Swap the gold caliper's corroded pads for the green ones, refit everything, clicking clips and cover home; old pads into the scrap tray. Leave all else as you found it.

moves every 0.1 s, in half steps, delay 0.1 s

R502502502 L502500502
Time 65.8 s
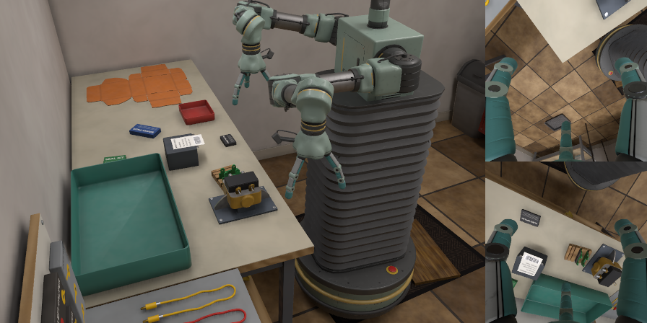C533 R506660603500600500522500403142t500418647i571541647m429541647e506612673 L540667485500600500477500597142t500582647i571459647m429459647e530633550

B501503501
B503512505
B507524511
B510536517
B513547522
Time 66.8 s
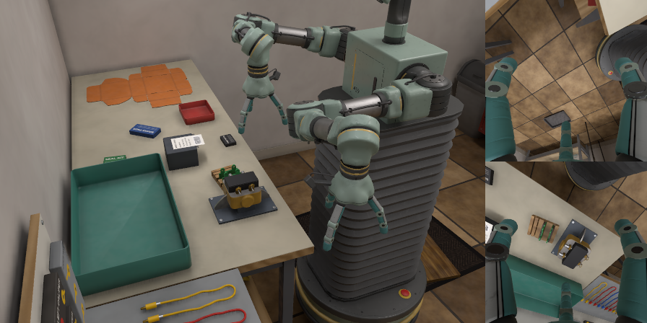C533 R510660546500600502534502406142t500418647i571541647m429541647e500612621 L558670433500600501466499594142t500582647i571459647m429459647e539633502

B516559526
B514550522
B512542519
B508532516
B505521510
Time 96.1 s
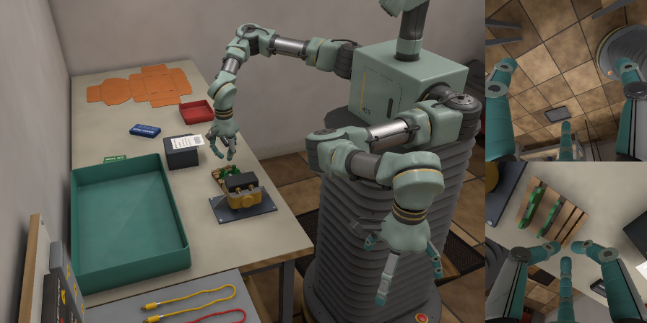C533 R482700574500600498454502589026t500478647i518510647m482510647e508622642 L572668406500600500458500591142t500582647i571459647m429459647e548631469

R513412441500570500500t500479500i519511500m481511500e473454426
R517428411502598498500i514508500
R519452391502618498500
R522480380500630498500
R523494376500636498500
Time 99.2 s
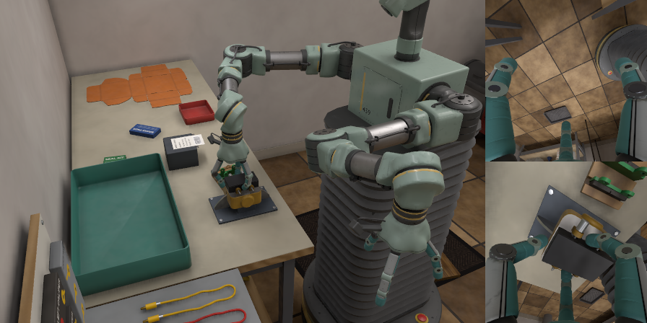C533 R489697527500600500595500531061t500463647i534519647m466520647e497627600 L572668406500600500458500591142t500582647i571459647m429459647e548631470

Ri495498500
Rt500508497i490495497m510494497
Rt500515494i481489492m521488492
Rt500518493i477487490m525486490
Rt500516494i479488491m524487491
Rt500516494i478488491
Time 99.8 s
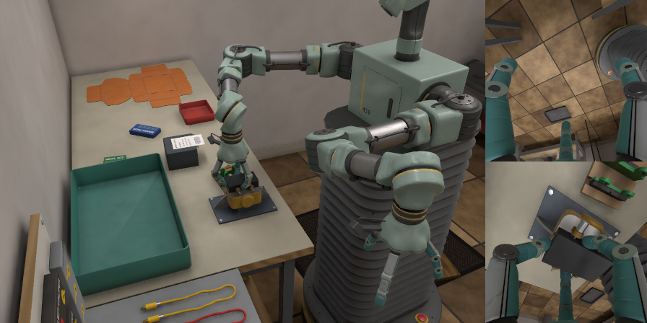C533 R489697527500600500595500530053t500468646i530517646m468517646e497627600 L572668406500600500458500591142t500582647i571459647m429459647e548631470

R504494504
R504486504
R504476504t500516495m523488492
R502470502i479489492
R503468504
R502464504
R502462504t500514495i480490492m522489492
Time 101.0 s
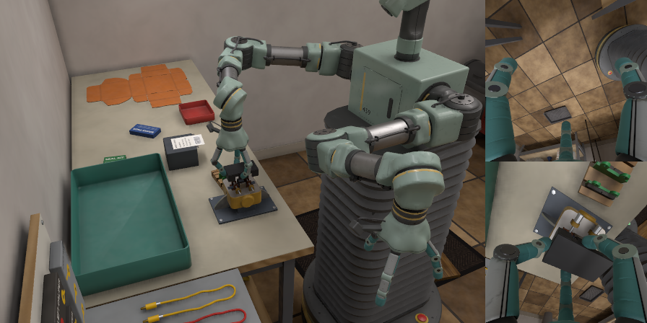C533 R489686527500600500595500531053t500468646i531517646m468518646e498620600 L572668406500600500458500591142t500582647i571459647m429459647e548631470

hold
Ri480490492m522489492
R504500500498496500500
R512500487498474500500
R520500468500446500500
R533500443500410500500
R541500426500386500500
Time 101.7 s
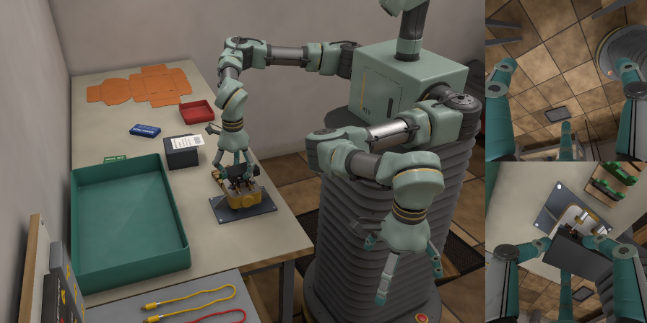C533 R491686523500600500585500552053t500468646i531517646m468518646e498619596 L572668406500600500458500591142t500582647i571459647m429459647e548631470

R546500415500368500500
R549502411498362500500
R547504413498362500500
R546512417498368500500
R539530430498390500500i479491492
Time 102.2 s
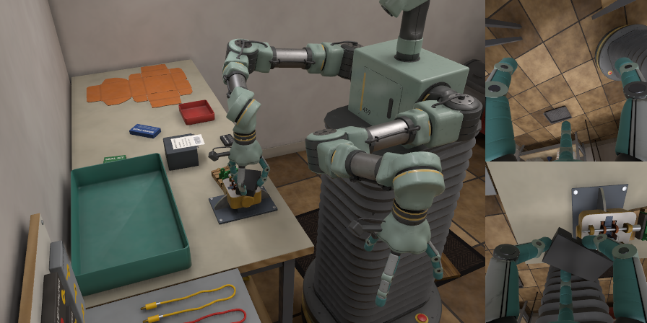C533 R500687504500600500509500600053t500468646i531517646m468518646e501616578 L572668406500600500458500591142t500582647i571459647m429459647e548631470

R532548447500418500500
R520556468500450500500
R512548483500474500500
R507530495
R504514502498496500500
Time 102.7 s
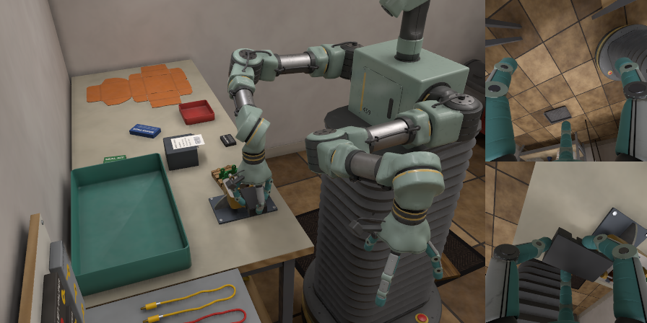C533 R504696496501600500471500596053t500468646i530517646m468518646e503620569 L572668406500600500458500591142t500582647i571459647m429459647e548631470

hold
hold
hold
R498502518
R494502530
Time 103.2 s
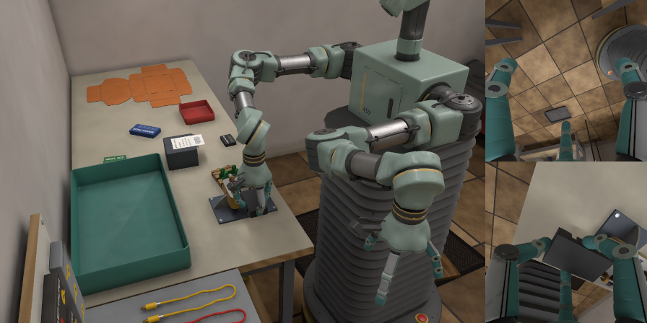C533 R504696496501600500470501595053t500468646i530517646m468518646e503621569 L572668406500600500458500591142t500582647i571459647m429459647e548631470

R491502539
R491502541
R489500541
R489502545t500517494i478493492m524491491
R486502549t500523492i474492490m527491489
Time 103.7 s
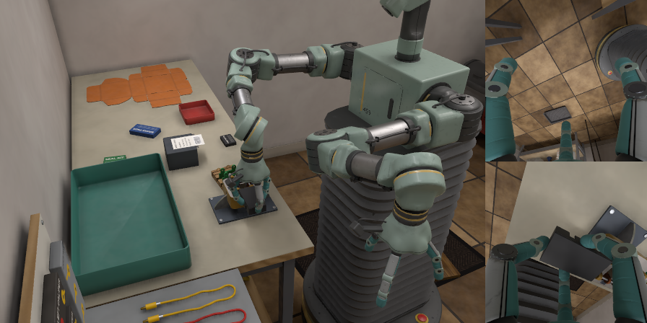C533 R503696502501600498469502595053t500465646i530514646m468514646e501620576 L572668405500600501458500591142t500582647i571459647m429459647e548631470

R486502547t500524491i473492489m529490488
R490502537t500525491i472491489
Rt500525491i474489488m529488487
Rt500529490i471489487m531488486
Ri471489486m532489485
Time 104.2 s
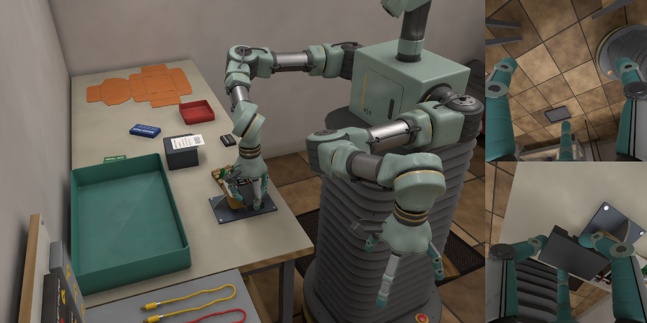C533 R502696505501600498469503595053t500462646i530510645m468511646e500620579 L572668405500600500458500591142t500582647i571459647m429459647e548631470

Rt500530489i470490486m532489485
hold
R498502514
R505502493
R510502469
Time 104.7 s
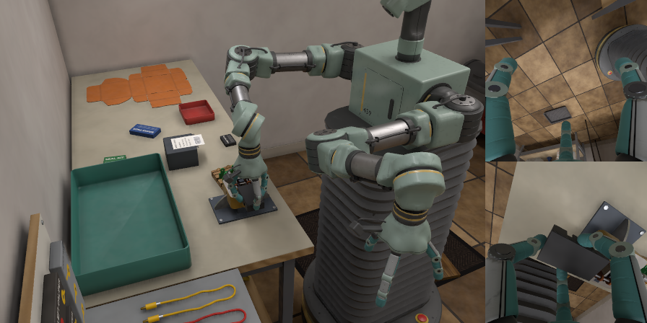C533 R502696504501600498470502595053t500462646i530510645m468511646e500620579 L572668406500600500458500591142t500582647i571459647m429459647e548631470

R515502445504502500500
R502502428t500525491i472487486m530486486
R479506421t500520493i474486487m527485487
R458522431t500519494i475487489m526485489
R449552450t500518494i476488489m524486489
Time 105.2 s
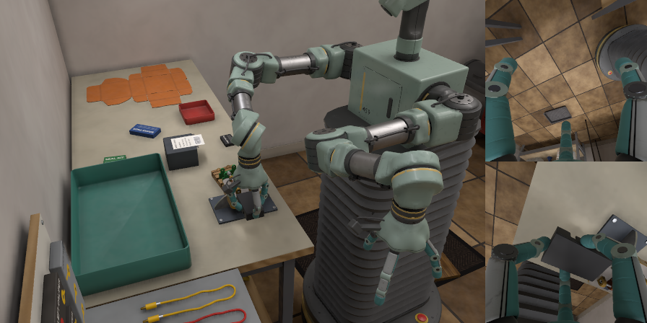C533 R499697491501600500471500596052t500466646i530514646m469515646e505622564 L572668406500600500458500591142t500582647i571459647m429459647e548631470

R457574471i476488490m524487490
R473584489t500517494i477489490m523488490
R486576498t500517495i476488490m524487490
R496562502t500516495i477488490
R502546502
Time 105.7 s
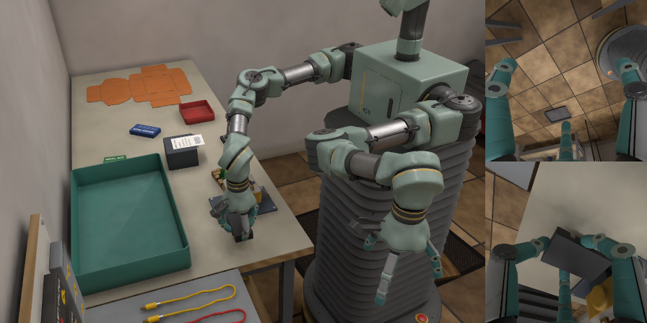C533 R493712487502600500471501596052t500466646i530514646m468515646e508633557 L572668406500600500458500591142t500582647i571459647m429459647e548631470

R504536502i477489490
R503524506
R503516508
R503506508
hold
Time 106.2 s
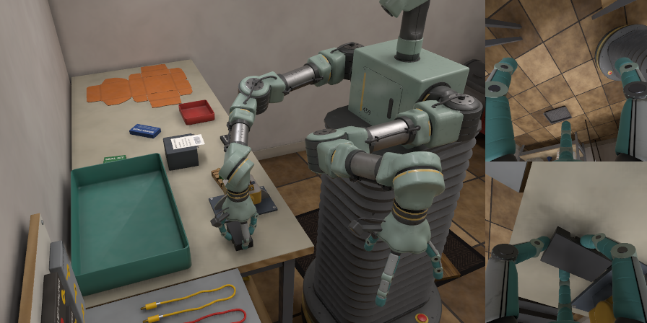C533 R493717486501600500470501596052t500466646i530514646m468515646e508636556 L572668406500600500458500591142t500582647i571459647m429459647e548631470

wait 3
Rt500512496i483492493m519491493
Rt500504499i494497498m507497498
Rt500499500i501500500m499500500
Rt500498500i501501500m498501500
Rt500497500i502501500m498501500
Rt500496500i503502500m497502500
Rt500494500i506505500m496504500
Ri504505500m497504500
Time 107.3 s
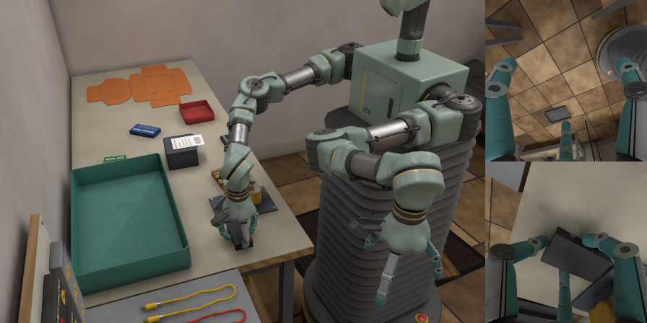C533 R493717486501600500470501596061t500461646i534516646m464517646e508636556 L572668406500600500458500591142t500582647i571459647m429459647e548631470

Ri503504501
Rm500502501
R503496506
R503482506
R503464506i499501500m500501500
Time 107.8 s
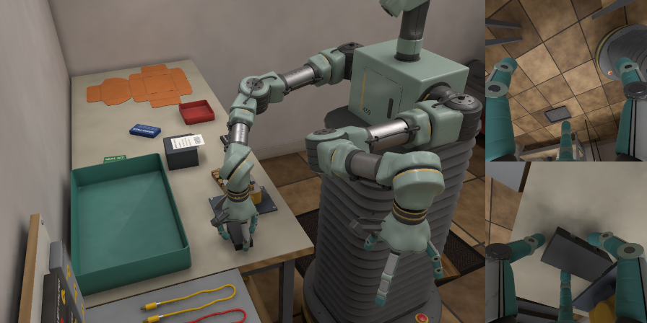C533 R493716486501600500470501596070t500457646i538521647m462521647e508636556 L572668406500600500458500591142t500582647i571459647m429459647e548631470

R503456506
R503460506
R503474506
hold
hold
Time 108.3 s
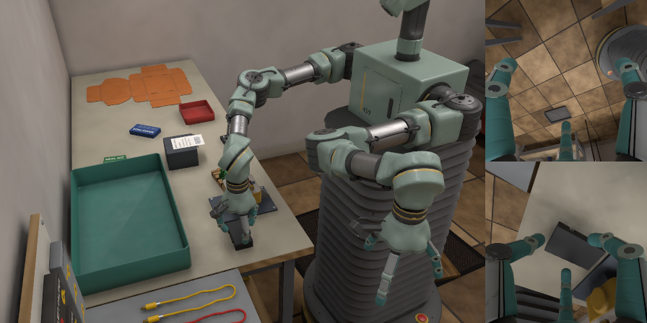C533 R493710486501600500470501596070t500457646i537522647m462522647e507631557 L572668406500600500458500591142t500582647i571459647m429459647e548631470

hold
hold
hold
R504500504
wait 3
R503474510500506500500t500495501i504502500m497502500
R502446516500516500500t500487501i511506500m489506500
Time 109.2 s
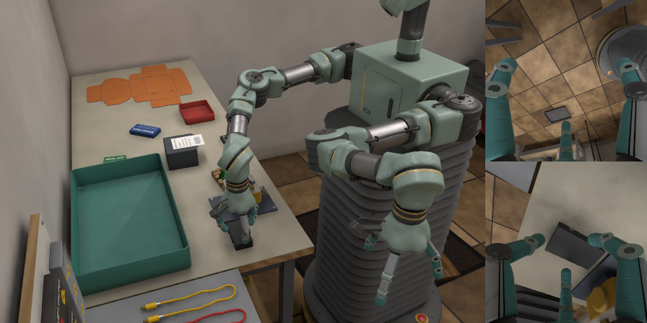C533 R493710486501600500470501596071t500457646i537522647m462522647e508631557 L572668406500600500458500591142t500582647i571459647m429459647e548631470

R499410528500532500500t500479500i518510500m482510500
R499394544500550500500t500482500i516509500m484509500
R494400570502580500500e487452541
R491420596502604500500e478466564
R486452615502624500500e472492579
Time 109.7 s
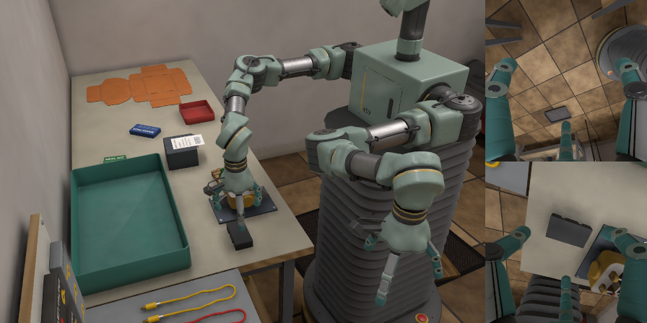C533 R492692493501600499502501600114t500435647i556532647m444532647e503619568 L572668406500600500458500591142t500582647i571459647m429459647e548631470

R485476625502632500500e473504589
R485494627500636498500e477512592
R485502627500638498500e481520588
R485502627500638498500
R487500629502638498500
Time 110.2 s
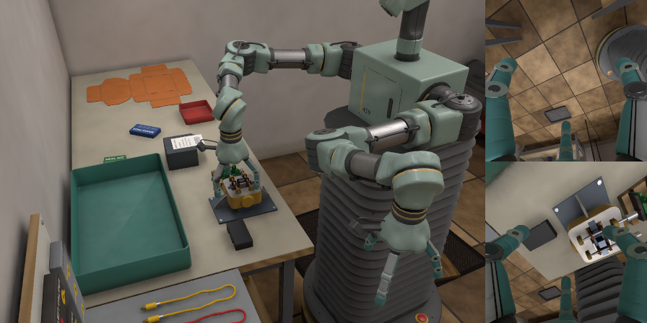C533 R488688517500600499581500559115t500434647i557533647m443532647e498620593 L572668406500600500458500591142t500582647i571459647m429459647e548631470

R485500629502636500500
R485500629502636500500
R485502627500636500500
R485504627500636498500
R487514623500632498500
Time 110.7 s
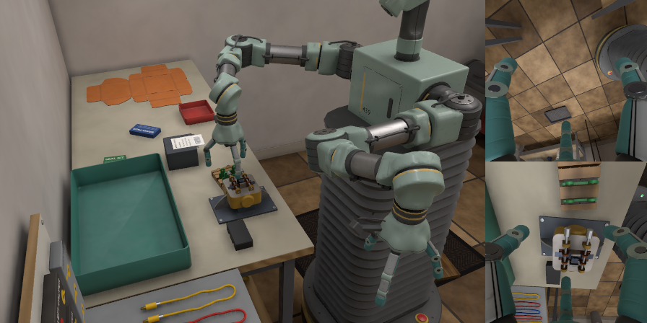C533 R485688543500600499595500468115t500434647i557533647m443532647e499624618 L572668406500600500458500591142t500582647i571459647m429459647e548631470

R488528615500624498500
R491546594502598500500
R492556570502572500500
R495556542500540500500
R497546524500522500500
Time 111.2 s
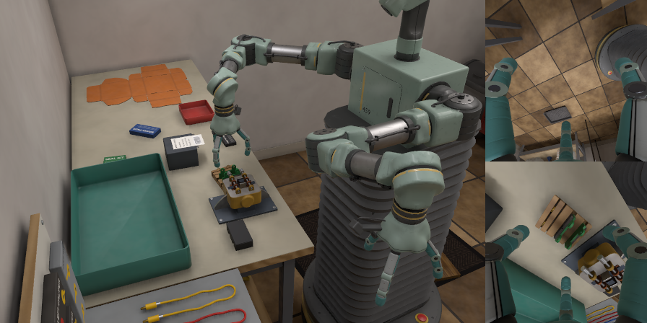C533 R483695562500600500549500413115t500434647i557533647m443532647e504632634 L572668406500600500458500591142t500582647i571459647m429459647e548631469

R501530512
hold
hold
hold
hold
R502522502
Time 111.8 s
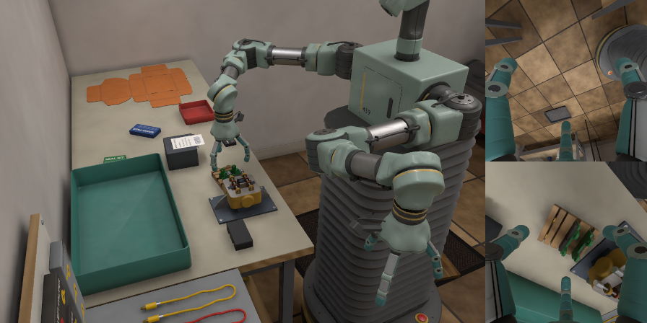C533 R482700564500600500543500410115t500434647i557533647m443532647e504634634 L572668406500600500458500591142t500582647i571459647m429459647e548631469

R502542502
R502564502
R502572504
R502566504
R500556504
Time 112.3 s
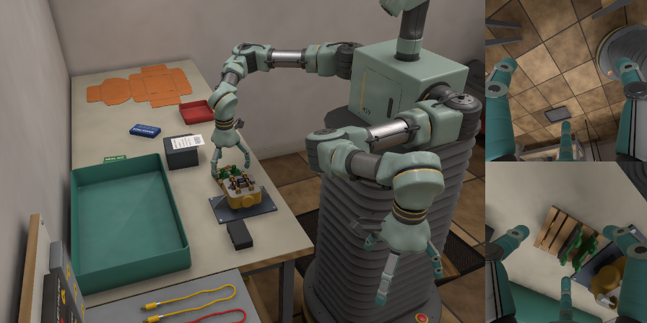C533 R482709564500600500543500410115t500434647i557533647m443532647e504640634 L572668406500600500458500591142t500582647i571459647m429459647e548631469

R502544502
R502534502
R502522502
hold
hold
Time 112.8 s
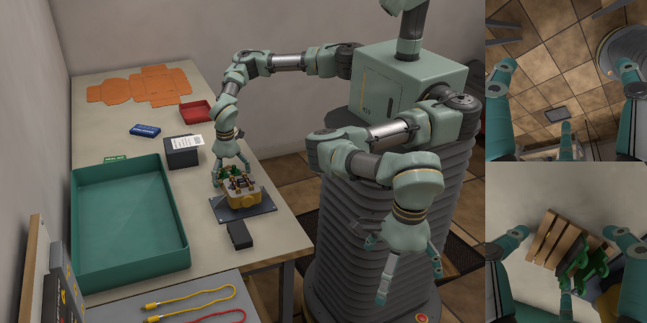C533 R482717564500600500543500410115t500434647i557533647m443532647e504644633 L572668406500600500458500591142t500582647i571459647m429459647e548631469

hold
Rt500505500i497498500m502499500
Rt500512500i490494500m509495500
hold
Rt500498500i499500500m501500500
Rt500502500i495497500m505497500
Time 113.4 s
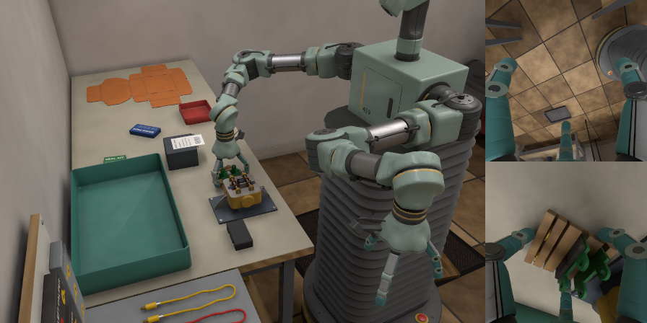C533 R482717564500600500543500410098t500444647i549528647m450529647e504644633 L572668406500600500458500591142t500582647i571459647m429459647e548631469

Rt500509500i487492500m513492500
Rt500518499i479488498m521488498
hold
Rt500517498i478489497m522490497
hold
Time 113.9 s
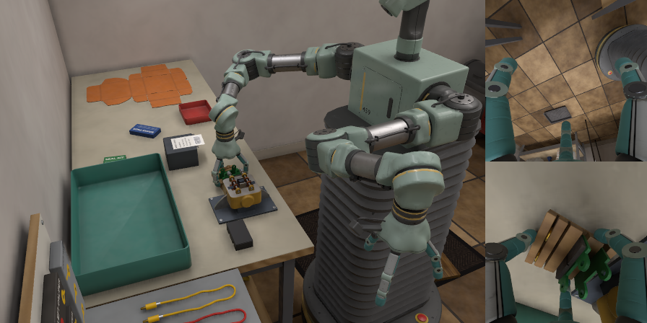C533 R482717564500600500543500410092t500446647i547525647m452526647e505644633 L572668406500600500458500591142t500582647i571459647m429459647e548631469

Rt500514498i478490497
Rt500510499i482493498m517493498
Rt500506500i487496499m513496499
Rt500503500i490498499m509498499
Rt500501500i492500500m507500500
Rt500501500i493500500m506500500
Rm507500500
Rt500505500i488497499m512497499
R502500504t500508500i484495499m516495499
R498500516t500509499i483495498m517495498
R495500528t500507499i485496498m514497499
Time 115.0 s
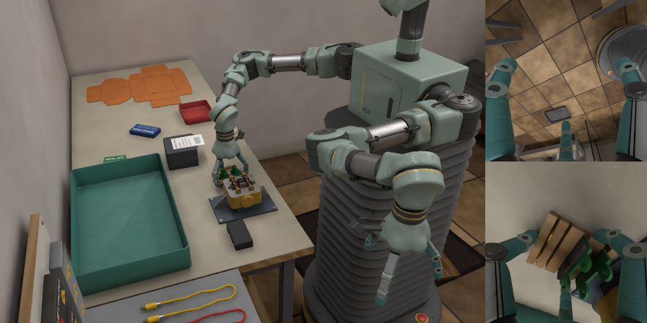C533 R482717564500600500543500410091t500448647i547526647m452527647e505644633 L572668406500600500458500591142t500582647i571459647m429459647e548631469

R489500539t500503499i488497499m512498499
R489500543t500499500i491498500m509499500
R489500545t500498500i493499500m507499500
R489500545t500498500i495500500m505500500
R489500543t500501500i496497500m504497500
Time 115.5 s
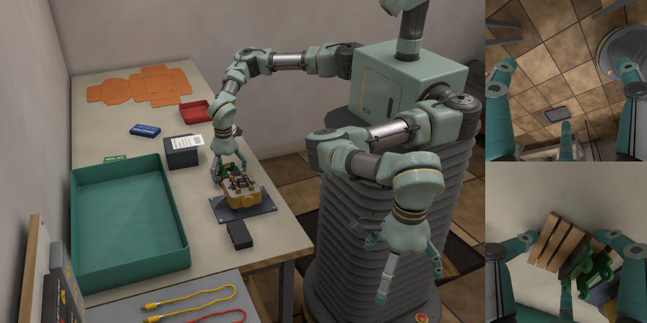C533 R480717571500600500543500410093t500447647i547528647m452528647e507643639 L572668406500600500458500591142t500582647i571459647m429459647e548631469

R489500543t500504500i491495500m509495500
R489500541t500499500i499499500m503498500
R492500537
R495500526i498500500m504499500
Ri497499500
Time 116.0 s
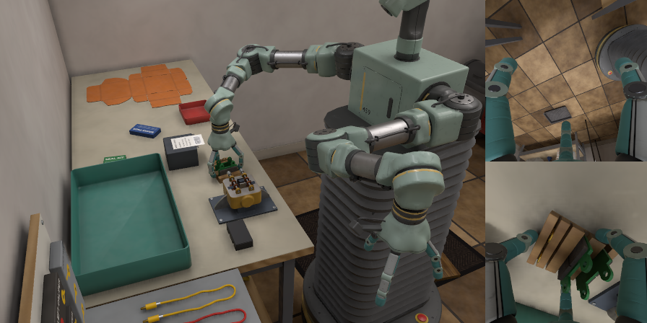C533 R477717579500600500543500410094t500446647i548527647m451527647e509642644 L572668406500600500458500591142t500582647i571459647m429459647e548631469

Rm505499500
Ri496499500m505498500
hold
Ri495498499m506498499
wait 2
Ri494499500m506498500
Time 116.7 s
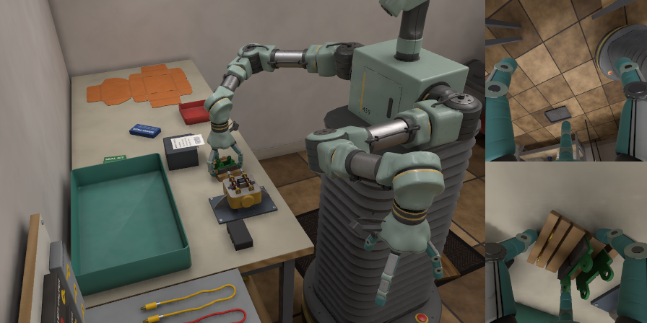C533 R477717579500600500543500410094t500446647i548527646m452527646e510642644 L572668406500600500458500591142t500582647i571459647m429459647e548631469

Rm507498500
hold
Ri493498500
R502500504
Ri492498500m508498500
Rt500495500i497501501m503501501
Rt500491500i502504501m498504501
Ri503505501m497505501
Ri503505501m496505501
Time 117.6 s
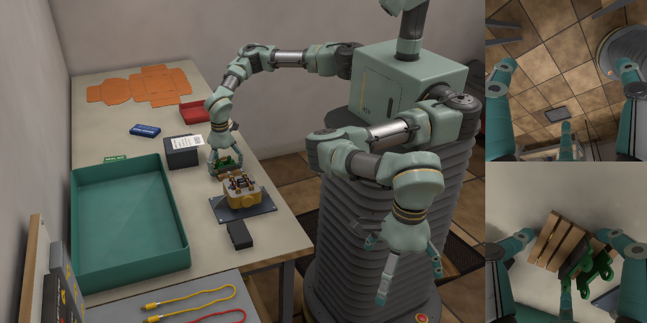C533 R477717580500600500543500410103t500439647i550530647m450530647e510642644 L572668406500600500458500591142t500582647i571459647m429459647e548631469

Ri504502500m496503500
Rm496500499
Ri503499499
hold
hold
hold
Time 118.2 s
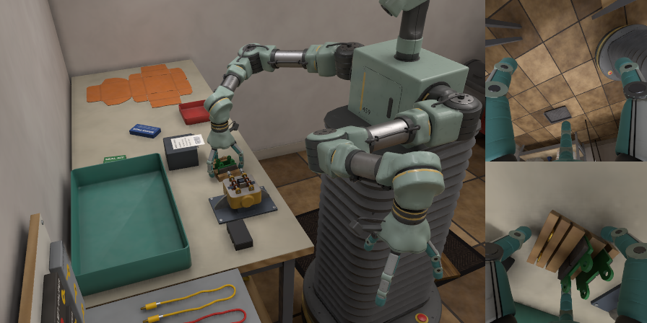C533 R477717579500600500543500410110t500437647i555531647m445531647e510642644 L572668406500600500458500591142t500582647i571459647m429459647e548631469

R502498502
R502488502
R502474502
R502468502
R502470502
hold
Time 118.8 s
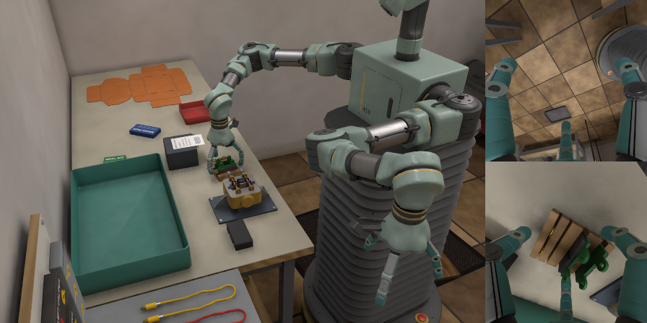C533 R477713579500600500543500410110t500437647i555531647m445531647e510640645 L572668406500600500458500591142t500582647i571459647m429459647e548631469

R500492504
hold
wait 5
R504502502
hold
hold
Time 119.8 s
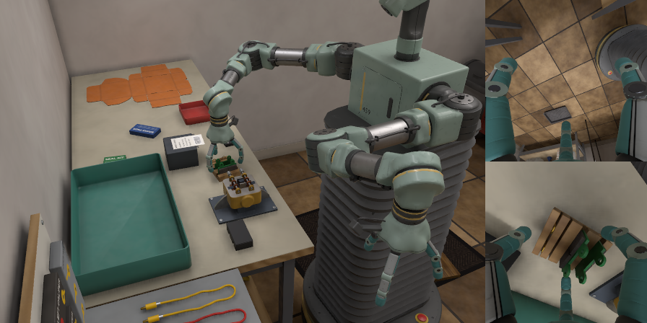C533 R477712579500600500543500410110t500437647i555531647m445531647e510640645 L572668406500600500458500591142t500582647i571459647m429459647e548631469

hold
R502478500498500500500t500505500i496498500m504498500
R503454494496502500500t500513500i490494500m511494500
R504420484494502499500i489494500
R509402475490504497500i489494500m511494500
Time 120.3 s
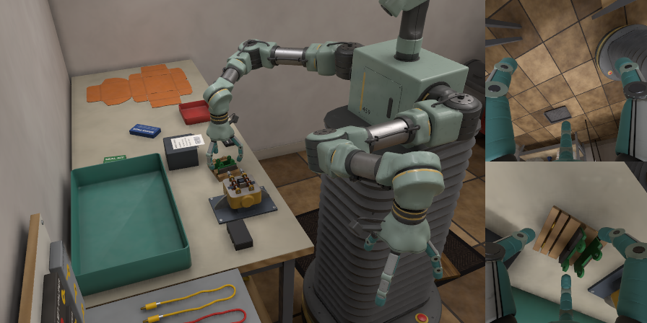C533 R477706578500600498542499409091t500448647i547527647m454527647e510637645 L572668406500600500458500591142t500582647i571459647m429459647e548631469

R512400453485506494500t500503500i489494500m510494500e476460461
R516412429479508491500t500503500i489494500m510494500
R521440406473510489500t500505500i489494500m510494500
R523466390469510488500t500511500i489494500m510494500
R525488388467510486500t500512500i489494500m510494500
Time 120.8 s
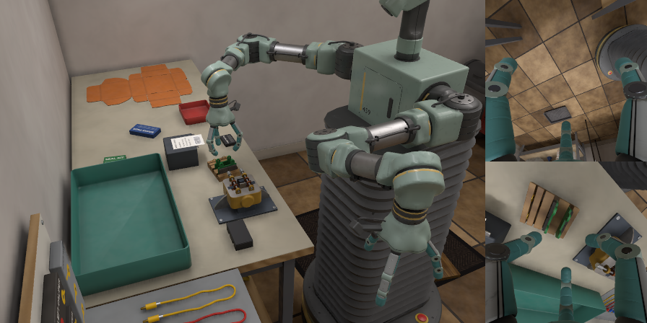C533 R481690563505599484537484409063t500456647i531518647m468519647e507633641 L572668406500600500458500591142t500582647i571459647m429459647e548631469

R525498392469510488500t500512500i495497500m509495500
R521504406473510489500t500512500i495497500m504497500
R519508422477508491500t500502500i498499500m501499500
R513512445483506492500t500504499i491495498m507496498
R510514465t500504500i499499500m502499500
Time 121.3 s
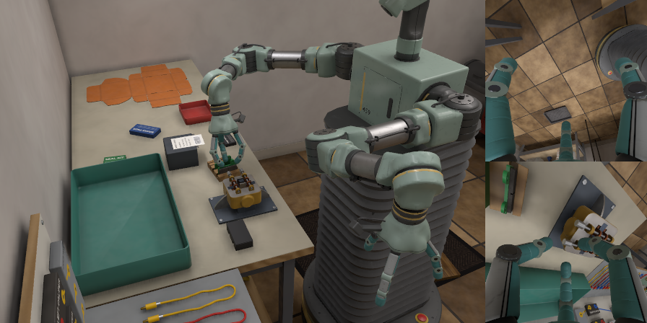C533 R485690543511594467529465411041t500468647i523513646m476514646e504640633 L572668406500600500458500591142t500582647i571459647m429459647e548631469

R506512483494502497500t500505499i495497498m505497498
Rt500510497i490494495m511494495
Rt500501501i502501501m499501501
Rt500499501i505503502
Rm493504503
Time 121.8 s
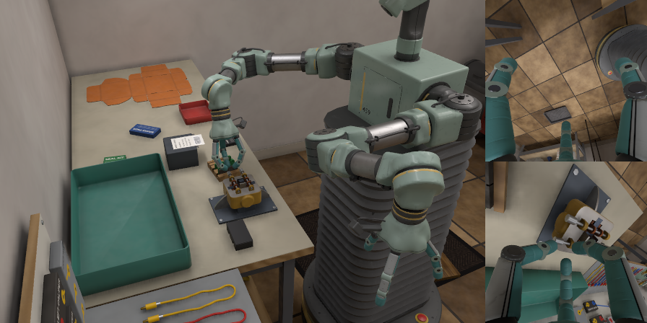C533 R485692541512593464528462412031t500475646i520511646m480511646e503641631 L572668406500600500458500591142t500582647i571459647m429459647e548631469

hold
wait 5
R502512502
R502524502
R502534500
R502536500
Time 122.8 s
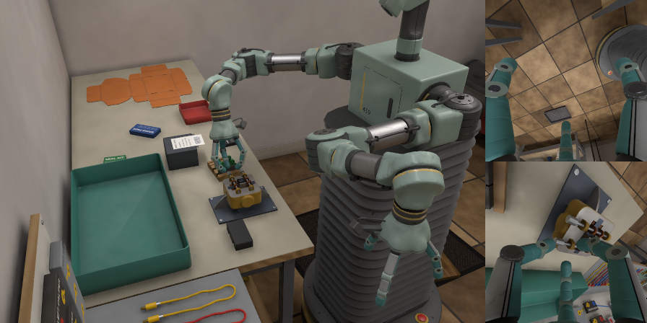C533 R485694541512593464528463412037t500474646i523513646m477513647e504643631 L572668406500600500458500591142t500582647i571459647m429459647e548631469

R502532500
R502526500
R502516500
hold
hold
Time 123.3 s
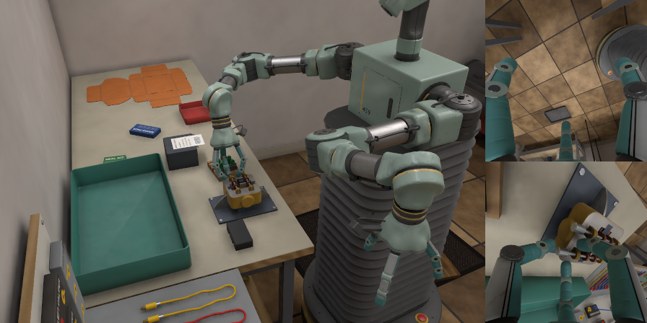C533 R485699540512593464528463412037t500474646i523513646m477513647e504645631 L572668406500600500458500591142t500582647i571459647m429459647e548631469

hold
hold
Ri487492500m514492500
Ri483490495m518490495
Ri482490494m519489493
Ri484491492m520488489
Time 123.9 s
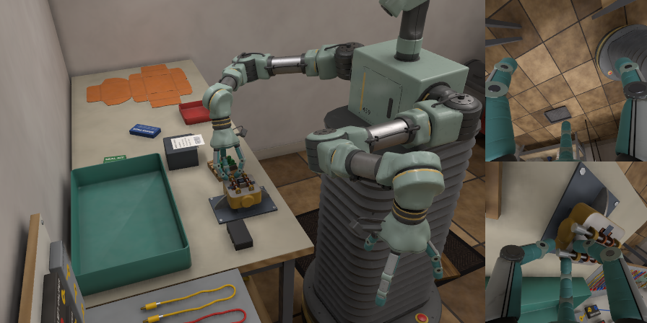C533 R485699540512593464528463412018t500474646i511506645m489506645e504646630 L572668406500600500458500591142t500582647i571459647m429459647e548631469

Ri482490490m519488487
Ri481489488m520488485
Ri480490486m521489483
Ri481492487
Rm522492484
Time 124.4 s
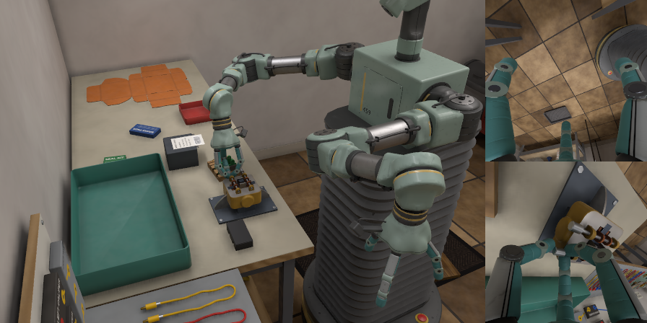C533 R486699539512593464529462412012t500473647i507501643m492501643e504646630 L572668405500600500458500591142t500582647i571459647m429459647e548631470

Ri481494488
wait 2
R495502524
R489502539
R486502551
R485502557
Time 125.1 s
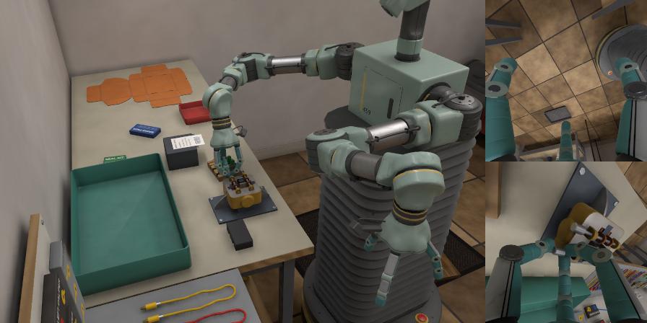C533 R485699541512593464529462412012t500473647i507501643m493501643e505645633 L572668405500600500458500591142t500582647i571459647m429459647e548631470

R485502557
R485502555
R486502551
R487500545
R489500539
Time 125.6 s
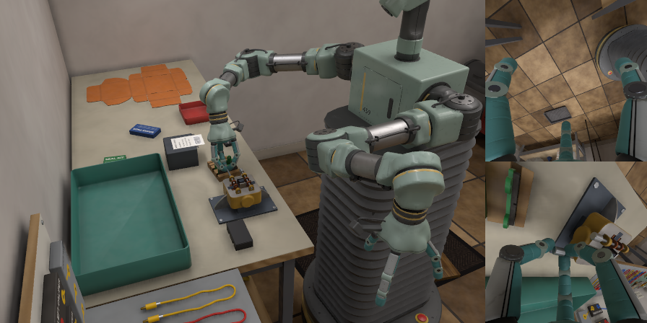C533 R482699550512593464528462412012t500473647i507501643m493501643e507644639 L572668406500600500458500591142t500582647i571459647m429459647e548631470

R490500535
hold
hold
hold
hold
